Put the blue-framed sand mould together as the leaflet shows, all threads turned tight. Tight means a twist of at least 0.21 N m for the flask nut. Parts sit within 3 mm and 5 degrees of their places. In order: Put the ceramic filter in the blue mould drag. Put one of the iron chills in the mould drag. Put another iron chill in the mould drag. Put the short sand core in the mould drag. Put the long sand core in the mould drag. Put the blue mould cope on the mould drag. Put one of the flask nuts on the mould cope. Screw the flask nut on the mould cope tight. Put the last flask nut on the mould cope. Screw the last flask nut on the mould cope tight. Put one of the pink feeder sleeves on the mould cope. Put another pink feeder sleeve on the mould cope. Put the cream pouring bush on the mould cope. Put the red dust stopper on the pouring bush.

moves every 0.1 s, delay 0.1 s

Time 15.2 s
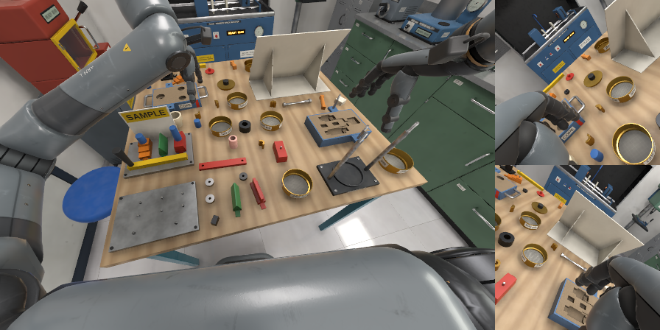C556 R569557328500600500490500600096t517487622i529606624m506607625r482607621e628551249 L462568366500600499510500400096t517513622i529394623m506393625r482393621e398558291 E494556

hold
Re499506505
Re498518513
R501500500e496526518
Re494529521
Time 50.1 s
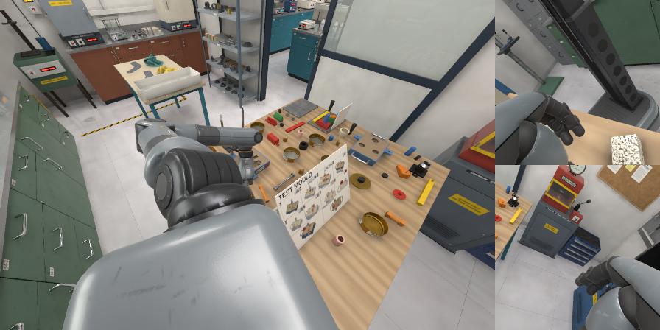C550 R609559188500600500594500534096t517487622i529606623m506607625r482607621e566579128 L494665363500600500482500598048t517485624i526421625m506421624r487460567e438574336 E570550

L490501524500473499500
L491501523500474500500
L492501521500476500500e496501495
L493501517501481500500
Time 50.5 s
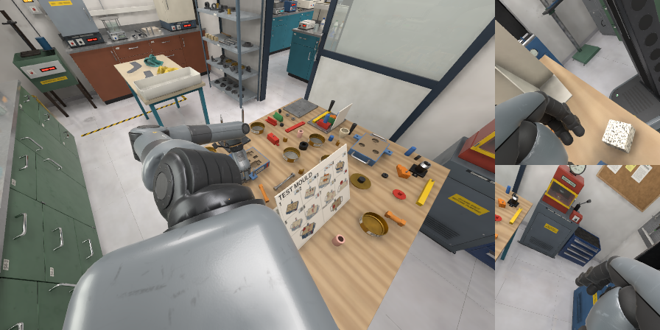C550 R609559188500600500594500534096t517487622i529606623m506607625r482607621e566579128 L491665373500600499446501584048t517485624i526421625m506421624r487460567e436576333 E570550

L495501512501487500500
L498501505500494500500
hold
hold
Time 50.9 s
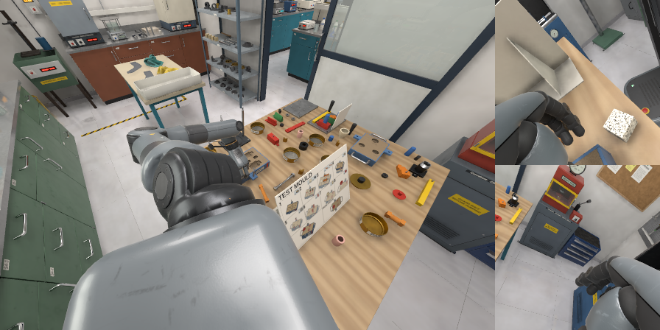C550 R609559188500600500594500534096t517487622i529606623m506607625r482607621e566579128 L489666376500600500436500577048t517485624i526421625m506421624r487460567e435576332 E570550

L504507501
L508516501501502500500
L510523501
L510526501500501500500
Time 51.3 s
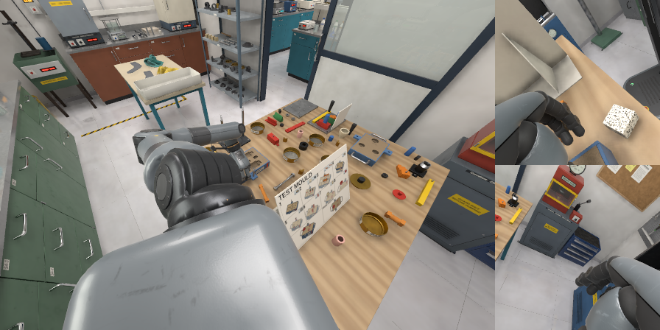C550 R609559188500600500594500534096t517487622i529606623m506607625r482607621e566579128 L492672376500600500437500578048t517486624i526421625m506421624r487460567e439580334 E570550

L506524501500501500500
L501531500t495499500
L498531502t494496501
L500505508498500499500t493494501i500499500m500499500
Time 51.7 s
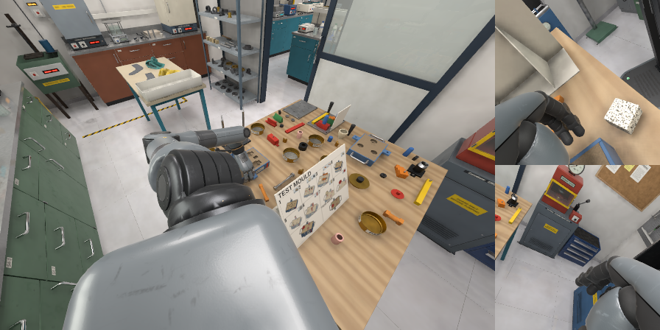C549 R609560189500600501594500534096t517487622i529606623m506607625r482607621e566580132 L494673379496600505438494578054t521492623i526421625m506421624r487460567e441582339 E570550

Lt493493501
Lt494494500
hold
Lr500500499
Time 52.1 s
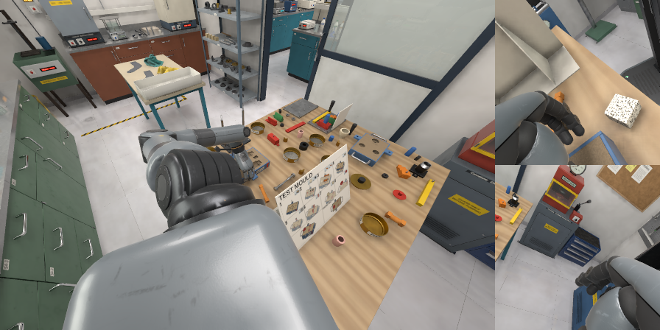C550 R610559189500600500594500534096t517487622i529606623m506607625r482607621e567579129 L494672378496600505437494578049t517486624i527420625m506420624r487460567e440580335 E570550

L502505501t496498500
L501504502
L499503502
R500500503 L498503501t498498500
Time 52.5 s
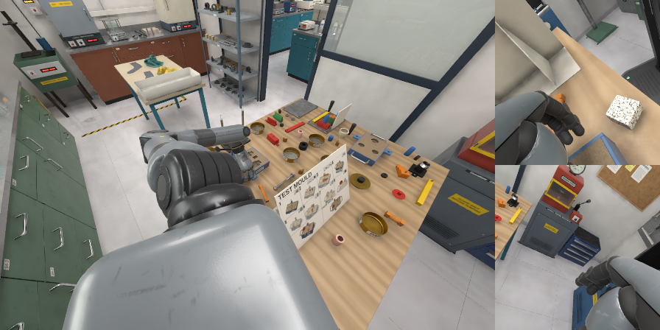C550 R609559188500600500594500534096t517487622i529606623m506607625r482607621e566579128 L494672378497600504438495578049t515485624i527420625m506420624r487460566e440580335 E570550

L499502500
L500501499t500501500
L500499500t501499500i500501500m500501500
L499492500t501499500
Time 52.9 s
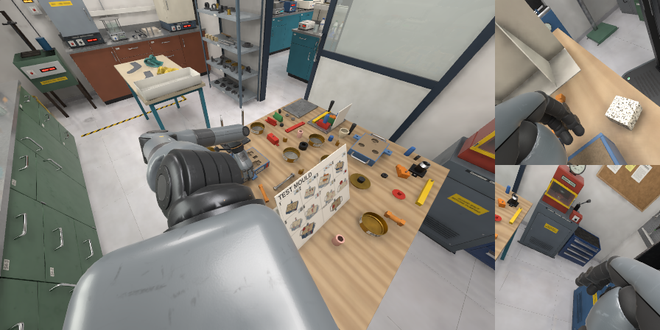C550 R609559189500600500594500534096t517487622i529606623m506607625r482607621e566579128 L494672378498600503438496578049t514485624i527420625m506420624r487460566e439580334 E570550

L499484499499499500500t502503500i500497500m500497500
L497477493499496500500t502504500m500497500
L493476484499491499500t502504500
L488486474499484498500
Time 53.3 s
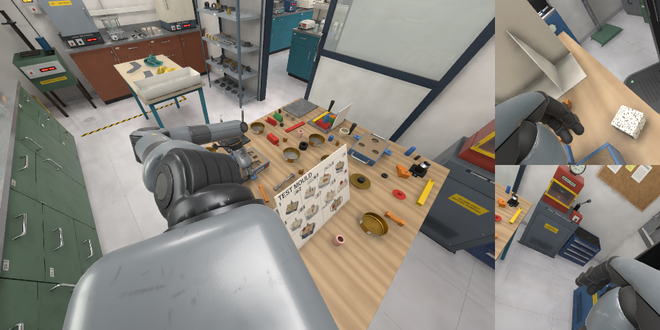C550 R609559189500600500594500534096t517487622i529606623m506607625r482607621e566579128 L492663374498600502432497574054t516488624i527418625m506418624r487460566e433575331 E570550

L485496467498479498500e467488464
L484500465498477498500e470493459
L486502469498480499500e476505454
L491508480499486499500e488517462
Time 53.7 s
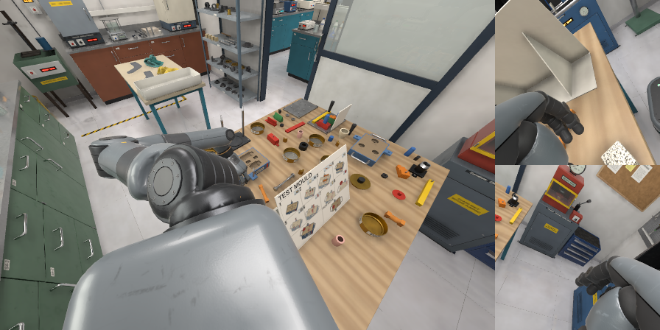C550 R610560189500600500594500534096t517487622i529606623m506607625r482607621e566580128 L486663361500600500413500549055t517489624i527417625m506418624r487460566e421574314 E570550

L496512490499493499500e498519476
R501500500 L500508497e501512490
hold
hold
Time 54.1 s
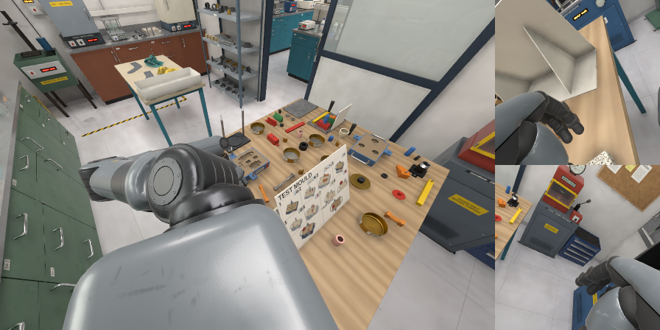C550 R609560188500600500594500534096t517487622i529606623m506607625r482607621e566580128 L485666358501600499410501543055t517489624i527417625m506418624r487460566e420579307 E570550

L499500500500500500500
R500500500 L499500499
R500500500
hold
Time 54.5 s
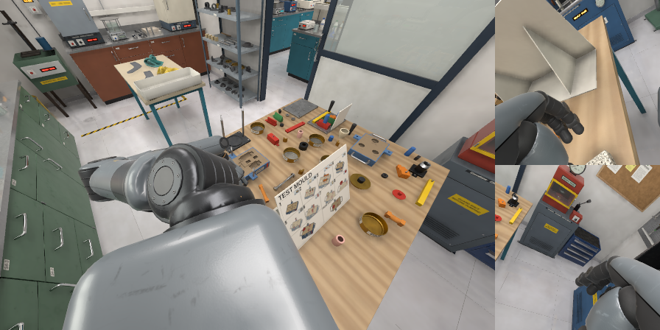C550 R610559189500600500594500534096t517487622i529606623m506607625r482607621e566579128 L485666358501600499410501543055t517489624i527417625m506418624r487460566e420579307 E570550

L500500500
hold
hold
L500502499
L500509500
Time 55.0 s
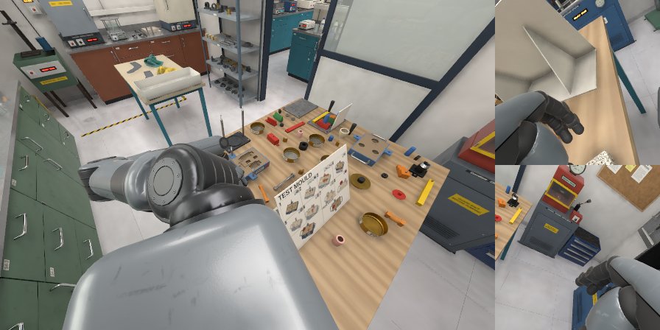C550 R610559189500600500594500534096t517487622i529606623m506607625r482607621e566579128 L485666358501600499410501543055t517489624i527417625m506418624r487460566e420579307 E570550

L500517501501500500500
L500523501
L500526501501499501500
L500524500
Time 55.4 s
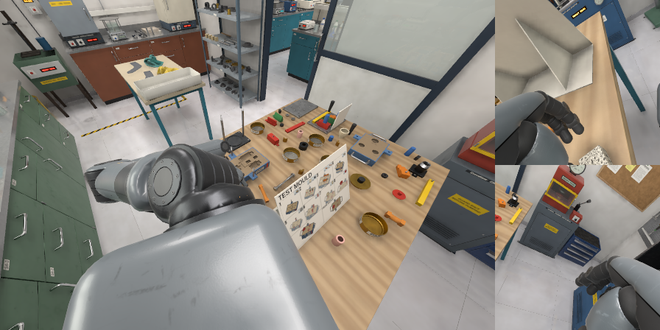C550 R609560189500600500594500534096t517487622i529606623m506607625r482607621e566579128 L485672358501600500410501543055t517489624i527417625m506418624r487460566e422582308 E570550

L500519500501500500500
L500511500
hold
hold
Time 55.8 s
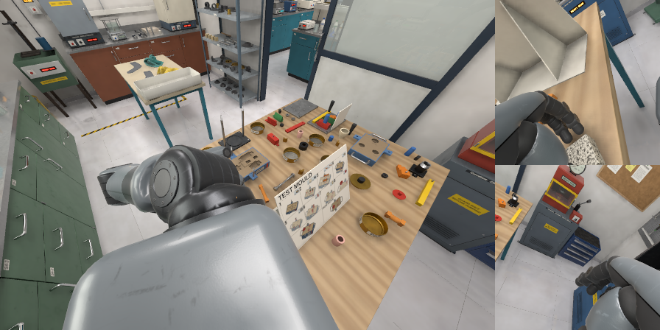C550 R609560189500600500594500534096t517487622i529606623m506607625r482607621e566579128 L485681358500600500410500543055t517489624i527417625m506418624r487460566e424586308 E570550

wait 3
L500499501
hold
L500500501
hold
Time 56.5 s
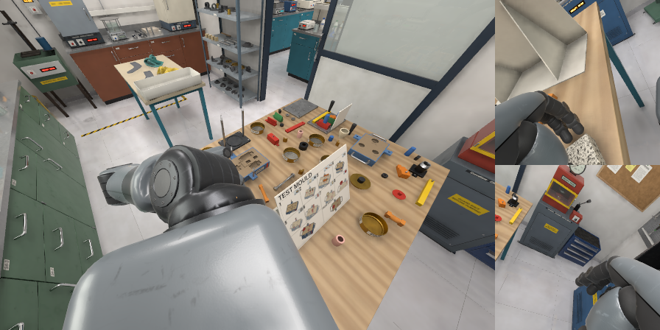C550 R610560189500600500594500534096t517487622i529606623m506607625r482607621e566579128 L485680358500600501410500543055t517489624i527417625m506418624r487460566e424586308 E570550

hold
Lt500497500i500503500m500503500
Lt500494500i500505500m500505500
hold
Lt500495500i500505500m500505500
Lt500496500i500505500m500505500
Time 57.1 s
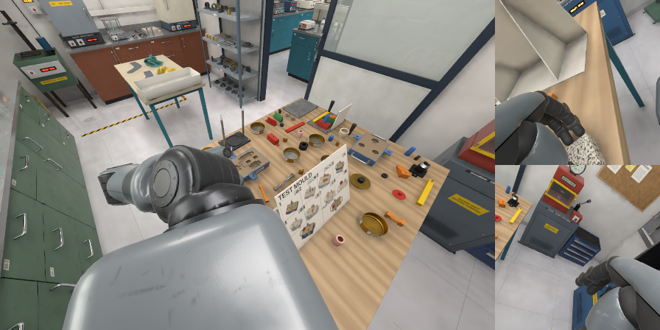C550 R609560189500600500594500534096t517487622i529606623m506607625r482607621e566579128 L485680358500600501410500543046t517484624i526421625m506422624r487460566e425586308 E570550

Lt500496500i500505500m500505500
Lt500496500i499505500m500505500
Lt500501500i499506500m500505500
Lt500497500i500501500m500501500
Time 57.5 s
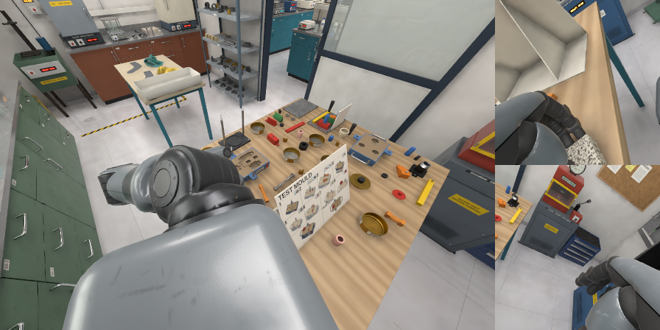C550 R610560189500600500594500534096t517487622i529606623m506607625r482607621e566579128 L485680358500600501410500543038t517481624i526427625m506427625r487460566e425586308 E570550

Lt501492498i500502499m500501499r500500498
Lt501486498i500503499m500503499r500500497
Li500505499r500500497
L500498500t500488498i499507499m500506498r500500497
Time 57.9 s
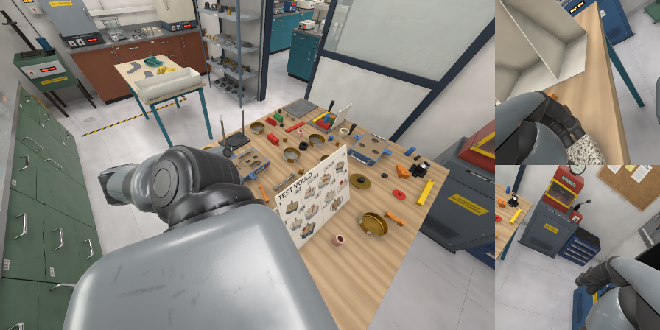C550 R610560189500600500594500534096t517487622i529606623m506607625r482607621e566579128 L485680358500600501410500543036t517479623i526427625m506427625r487460564e425586308 E570550

L500491499m500507498r500500497
L500482500t501489498r500500497
L500470502500501500500r500500497
L499462507500503500500
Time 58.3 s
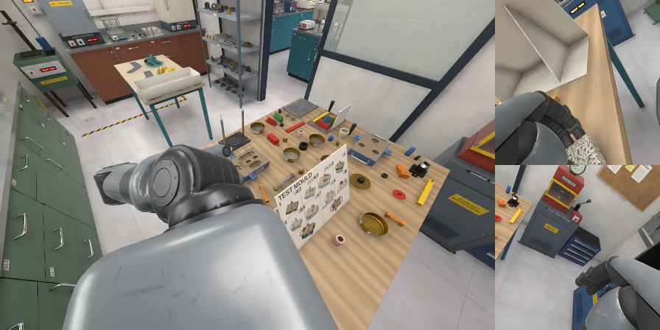C550 R609560189500600500594500534096t517487622i529606623m506607625r482607621e566579128 L485675358500600501410500543035t516479624i526427625m506427624r487460560e422583308 E570550

L498464519499508500500r500499497
L496473533499513500500e510491530
L495485544500517500500e520497540
L495495548500518501500t501488498r500499499e528502543
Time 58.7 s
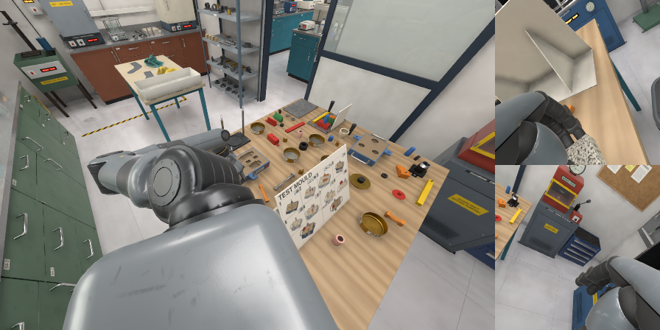C550 R610560189500600500594500534096t517487622i529606623m506607625r482607621e566580129 L484662367500600500415500553035t517479624i526428625m506428624r487459557e423579315 E570550

L495499548500518501500e534504543
L494500544500517500500e536503538
L495504531500512500500
L497508518501507501500
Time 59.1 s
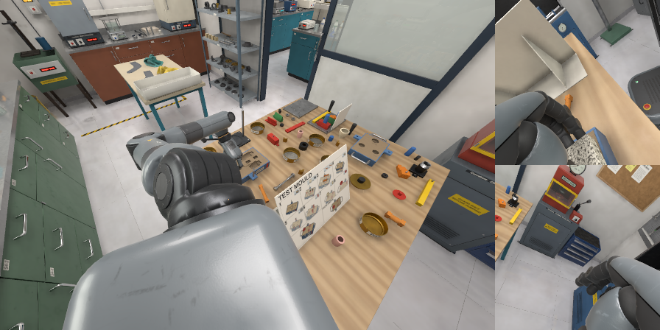C550 R609559188500600500594500534096t517487622i529606623m506607625r482607621e566579128 L481661386501600500432501574035t517479624i526428625m506428624r487458557e437580332 E570550

L498506507
hold
hold
L500500500
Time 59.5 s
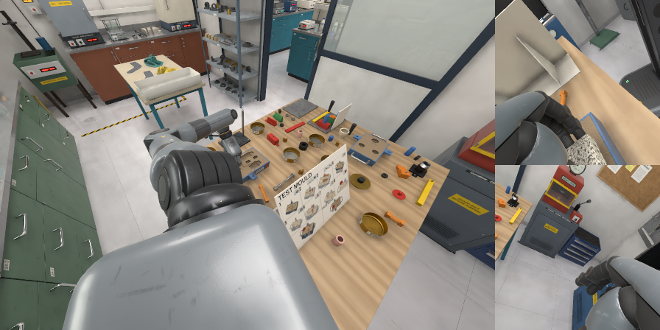C550 R609560189500600500594500534096t517487622i529606623m506607625r482607621e566580128 L481663391500600500437500578035t517479624i526428625m506428624r487458557e442581336 E570550

L501501500
L503504499500501500500
L504507498
L505508498
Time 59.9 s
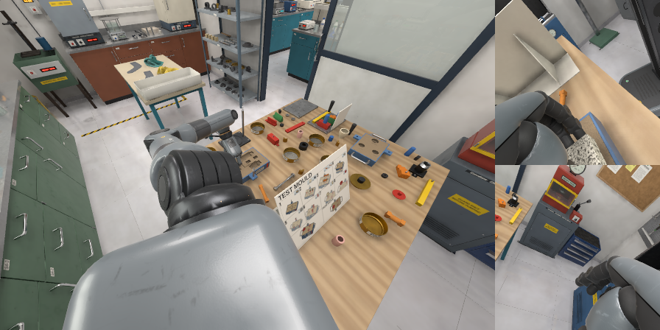C550 R609560189500600500594500534096t517487622i529606623m506607625r482607621e566580128 L481664391500600500438500578035t517479624i526428625m506428624r487458557e443582336 E570550

L505508498
L505508499
L505507499
L504505499
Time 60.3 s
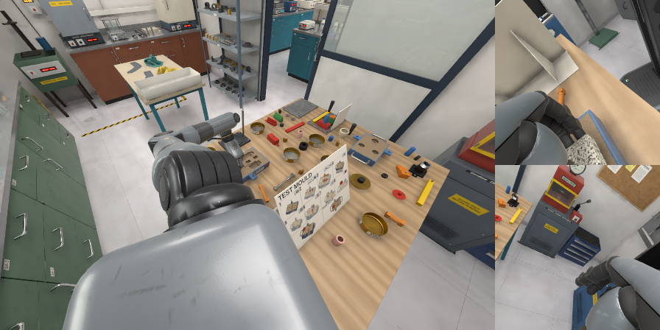C550 R610560189500600500594500534096t517487622i529606623m506607625r482607621e566580128 L484668390500600500438500578035t517479624i526428625m506428624r486458557e445584337 E570550

L503504499
L502504499
L502504499
L501503500
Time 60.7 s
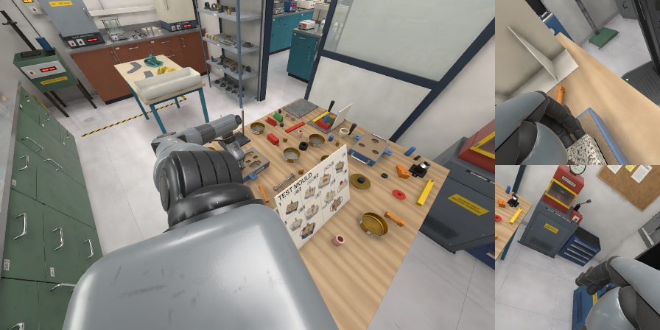C550 R609560189500600500594500534096t517487622i529606623m506607625r482607621e566580128 L485670390500600500438500578035t517479624i526428625m506428624r486458557e446585337 E570550

L499503500
hold
hold
hold
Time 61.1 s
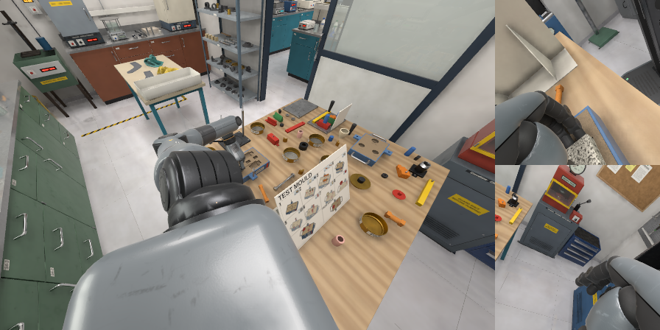C550 R610560189500600500594500534096t517487622i529606623m506607625r482607621e566580128 L485671390500600500438500578035t517479624i526428625m506428624r487458557e447586337 E570550

L500502500
L500504500t501491499i500505499m500505499
L500503500t500497500i500502500m500502500
Lt500501500i500499500m500499500
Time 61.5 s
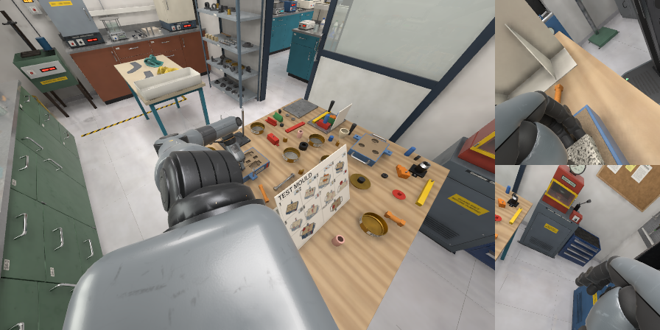C550 R609560189500600500594500534096t517487622i529606623m506607625r482607621e566580128 L485672390500600500438500578036t516480624i526428625m506428625r486458557e447586337 E570550

Lt500501500i500498500m500498500
Lt500501500i500497500m500498500
Lt500502500i500497500m500497500
Lt500503500i500496500m500497500
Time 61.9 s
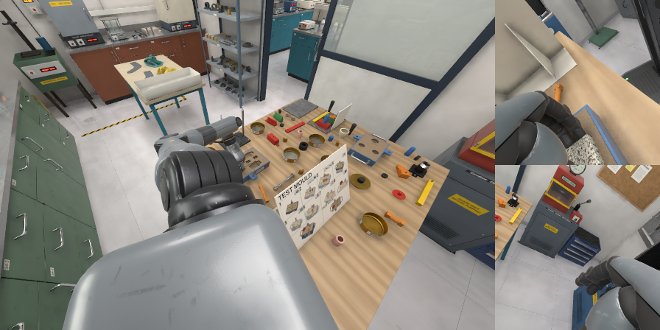C550 R610560189500600500594500534096t517487622i529606623m506607625r482607621e566580128 L485672390500600500438500578040t516482624i526426625m506425625r487458557e447586337 E570550

Li500496500
Li500496500
hold
Li500498500
hold
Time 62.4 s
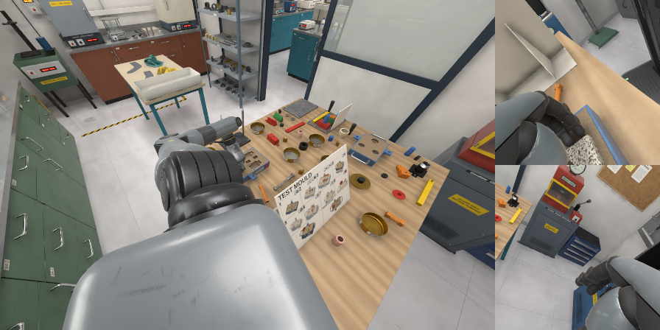C550 R610560189500600500594500534096t517487622i529606623m506607625r482607621e566580128 L485672390500600500438500578046t516485624i526421625m506423625r486458557e447586337 E570550

hold
L500492500
L500481500
L500468500i500501500r500501504
L500459499r500502506
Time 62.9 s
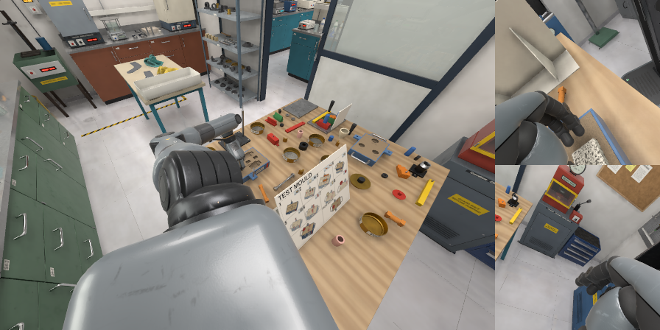C550 R609560189500600500594500534096t517487622i529606623m506607625r482607621e566579128 L485664390500600501438499578047t516485624i527421625m506423625r487458557e443583336 E570550

L501454499i500502500r500502508e483477499
L501452499e485476500
L501453499r500500504
L501457499t501499500
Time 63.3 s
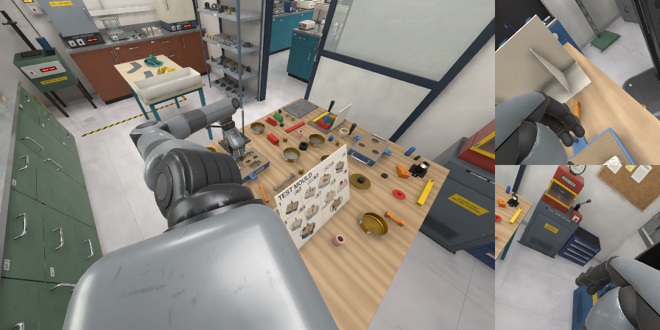C550 R610560189500600500594500534096t517487622i529606623m506607625r482607621e566579128 L485644390500600501438499578046t516485624i526422625m506423625r487460565e436573335 E570550

L500466500
L500476500
L500488500
hold
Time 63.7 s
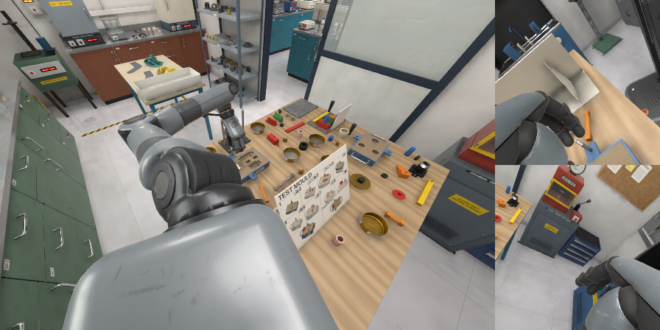C550 R610560189500600500594500534096t517487622i529606623m506607625r482607621e566580128 L485633390500600501438499578045t517484624i526422625m506423625r487460566e434569335 E570550

hold
hold
L500500500
hold
L505499499499500501500
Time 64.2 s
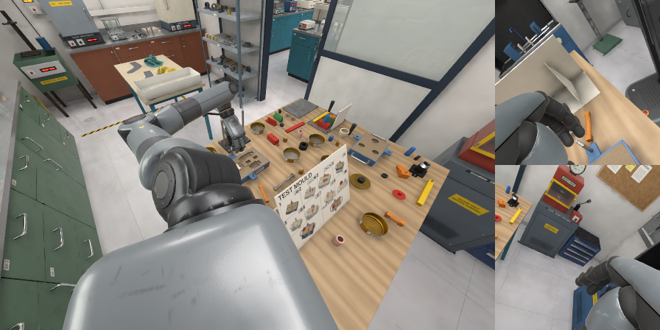C550 R609560189500600500594500534096t517487622i529606623m506607625r482607621e566580128 L485633390500600501438499578045t517484624i526422625m506423625r487460566e434569334 E570550

L514499498499499502500
L523498497499498503500
L532496495499497504500e511505508
L541494493499496505500e515508510
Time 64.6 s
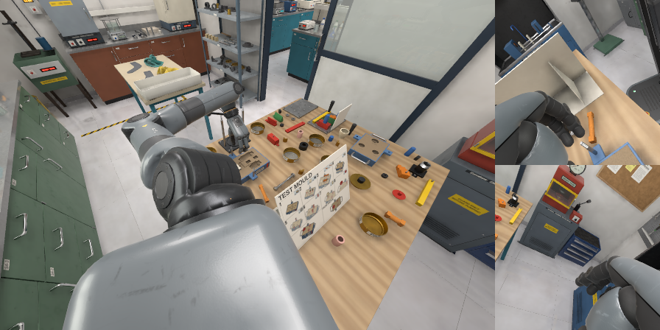C550 R610560189500600500594500534096t517487622i529606623m506607625r482607621e566580128 L490632389497600499437499577045t517484624i526422625m506423625r487460566e436569336 E570550

L549490490499495506500e519508512
L556486487499494506500e522507514
L560481484500493506500e525506515
L564477480502492507500e527505515
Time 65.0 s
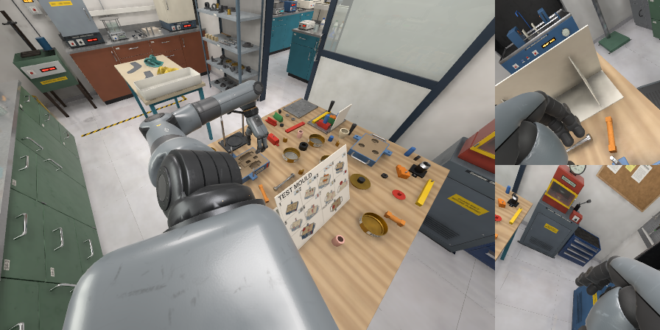C550 R610560189500600500594500534096t517487622i529606623m506607625r482607621e566580128 L511628385488599497432494573045t517484624i526422625m506423625r487460566e444573342 E570550

L565471477503490507500e530503516
L566466473504488505500e531499516
L564462469505487504500e532497515
L561458464505485503500e533495514
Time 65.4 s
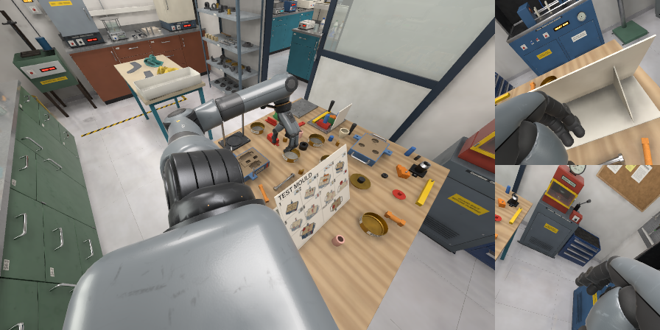C550 R609560189500600500594500534096t517487622i529606623m506607625r482607621e566579128 L542614373477597500422482560045t517484624i526422625m506423625r487460566e461573350 E570550

L557455461506484501500e532491513
L552454459506484498500e531489511
L546454458505483496500e529486510
L539455457504482495500e526486508
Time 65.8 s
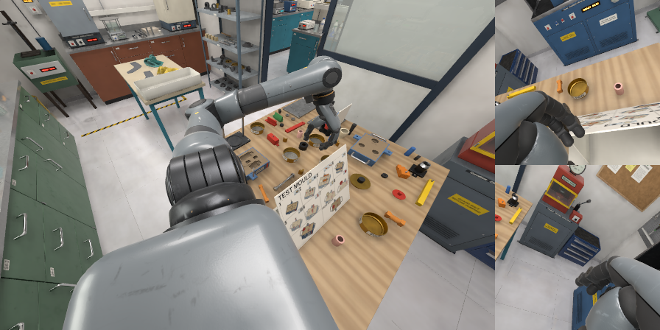C550 R609560189500600500594500534096t517487622i529606623m506607625r482607621e566580128 L566595357475597503411476538045t517484624i526422625m506423625r487460566e475568356 E570550

L532457458503483493500e524485506
L527459459502484492500e522483505
L522463462501485492500e517482505
L517467465501486491500e516482503
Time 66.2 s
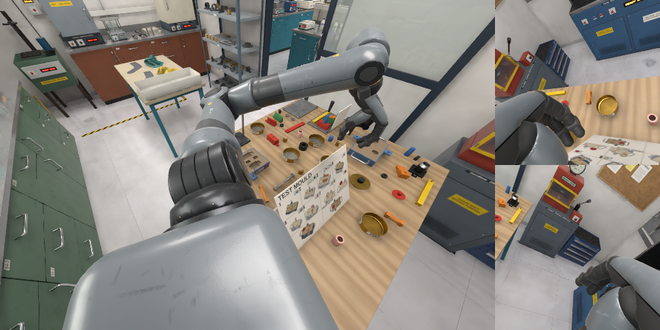C550 R609560189500600500594500534096t517487622i529606623m506607625r482607621e566580128 L579579341482598503403482516045t517484624i526422625m506423625r487460566e483562358 E570550

L513471469500488491500e511483502
L510476473499490492500e510485501
L506481478498492493500e509490500
L504485483498494495500e504492501
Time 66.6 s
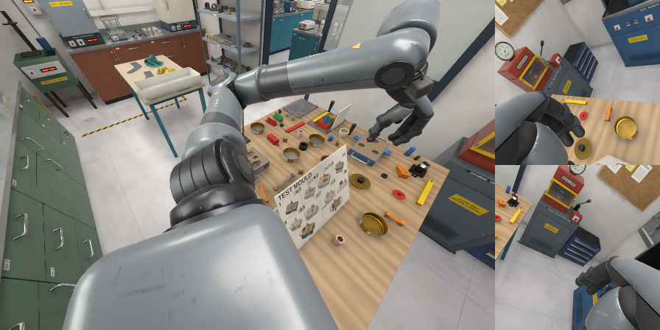C550 R609560189500600500594500534096t517487622i529606623m506607625r482607621e565580128 L586565326495600502400495496045t517484624i526422625m506423625r487460566e489554359 E570550

L503490489499496496500e504493500
L502495494
L500498498499499499500
hold
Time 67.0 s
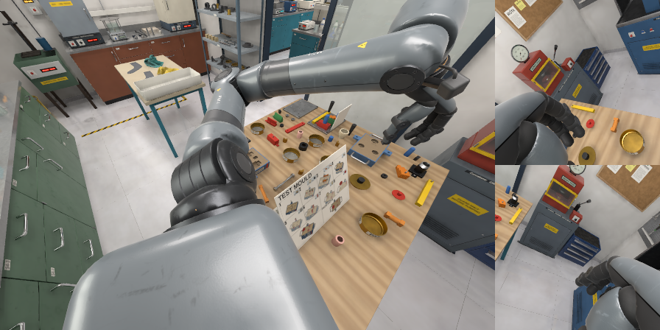C550 R609561189500600500594500534096t517487622i529606623m506607625r482607621e565580128 L587561321500600500400500491045t517484624i526422625m506423625r487460566e490552359 E570550

hold
L500500500
hold
hold
hold
